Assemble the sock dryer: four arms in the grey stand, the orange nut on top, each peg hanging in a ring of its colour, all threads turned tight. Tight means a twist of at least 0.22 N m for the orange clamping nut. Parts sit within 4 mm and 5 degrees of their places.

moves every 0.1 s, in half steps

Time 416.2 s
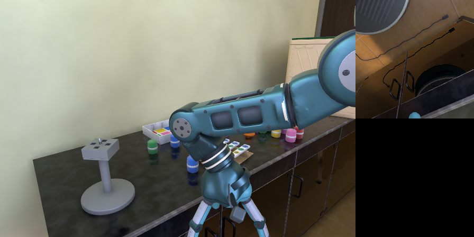C518 R519595342500600500412500548148t500416653i573542653m427542653e556511321

hold
R493496513t500506500i495497500m505497500
R484488531501502501500t500512500i490494500m510494500
R471478556501498504500t500511500i490494500m510494500
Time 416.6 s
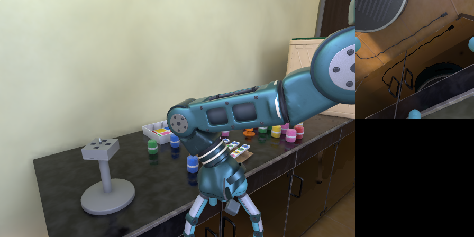C518 R517594347499600500412499548133t500425653i565537653m435537653e554510323

R462472577503494506500t500509500i491495500m509495500
R459466594504486510500t500506500i491495500m509495500
R464460604506476511500t500505500i491495500m509495500
R478454604504468513500t500505500i491495500m509495500
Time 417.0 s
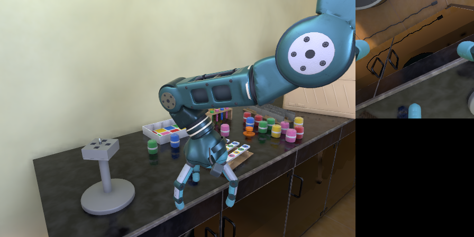C518 R509586367492600503407492536111t500433653i554531653m446531653e547506332

R492448601506464514500t500507500i491495500m509495500
R503452583504470513500t500508500i490494500m510494500
R508460561504478510500t500508500i490494500m510494500
R508472535503488506500t500508500i490494500m510494500
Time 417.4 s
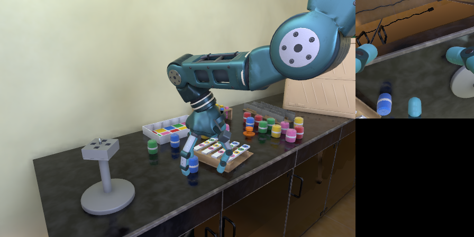C518 R510577383483598503403483517087t500443653i542525653m458525653e547505338

R504488513t500508500i490494500m510494500
Rt500508500i489494500m511494500
Rt500510500i495497500m505497500
Rt500512500i495497500m505497500
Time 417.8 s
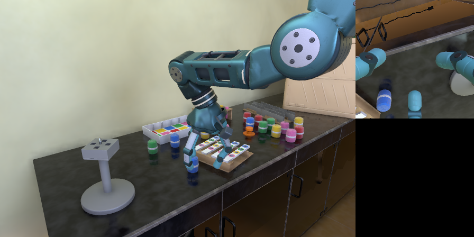C518 R510576383483598503403483516064t500455653i533519653m467519653e548505338

Rt500512500 B501500497
Rt500503499i493496498m507496498 B504500488
Rt500511497i483490494m517490494 B509500474
R500502503t500503499i498499499m502499499 B514500460
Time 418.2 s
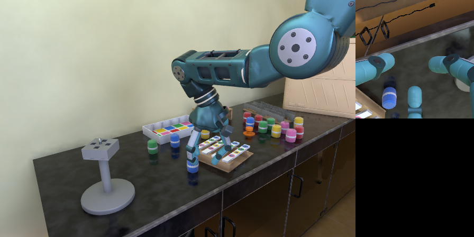C518 R512576388483598504404482521038t500466651i521512650m479512650e548505340

R499502504t500509498i494497498m506497498 B518499449
Rt500498501i509505503m491505503 B521499439
R500500503 B524498431
B526498426
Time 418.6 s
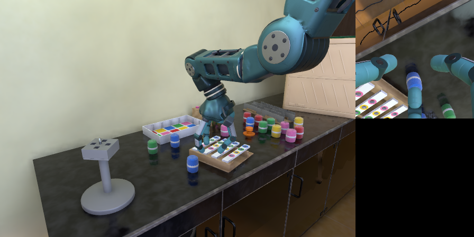C518 R522576407484598507409483538049t500466652i528516652m472516652e548505351

Rt500499501 B528498423
B527498424
B527498424
B525498428
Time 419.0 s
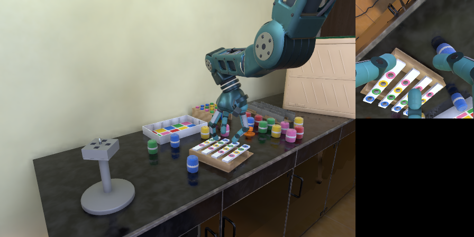C518 R537576426486598510420483558051t500466653i529517653m471517653e551505366

B523498436
B519499446
B516499457
B511499468
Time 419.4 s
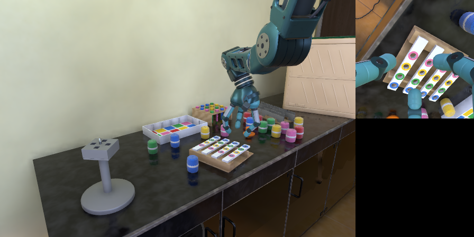C518 R550576437487598512430483569051t500466653i529517653m471517653e555505377

B506499481
R499498499 B505500493
R497498497 B514500500
B529500501
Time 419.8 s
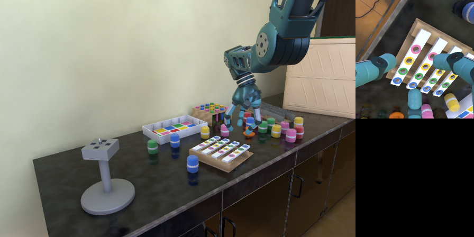C518 R551575440488598513432482571051t500466653i529517653m471517653e555505381

B540500501
B541500502
B532500502
hold
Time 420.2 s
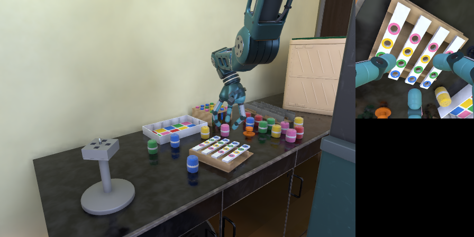C518 R543577457488599512431483571051t500466653i529517653m471517653e548505395

hold
hold
hold
hold
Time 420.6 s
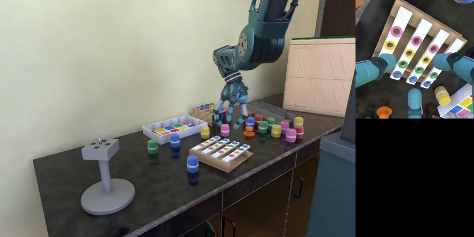C518 R545575453488598513431482570051t500466653i529517653m471517653e548505395

hold
hold
hold
hold
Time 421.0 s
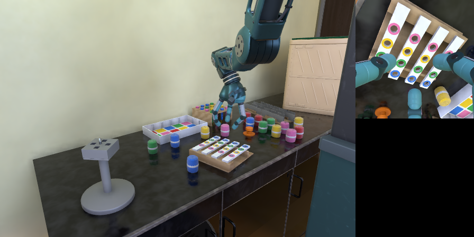C518 R544576455488599512431483571051t500466653i529517653m471517653e548505395

hold
hold
R499506504
R499518504e500516500
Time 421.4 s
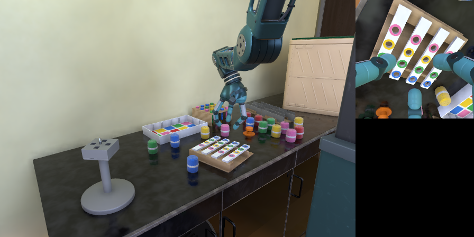C518 R544577455488598513431482570051t500466653i529517653m471517653e548505395

R499534501e500534500
R500546497e500544500
R500552497e500542503
R500548500e500542500
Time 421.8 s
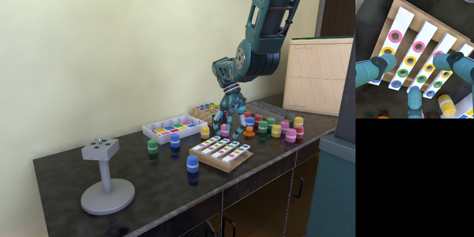C518 R544587454488598512431483571051t500466653i529517653m471517653e548513396

R499544501e500544500
R500542503e500544500
R500540500e501544499
R501528499e500542497
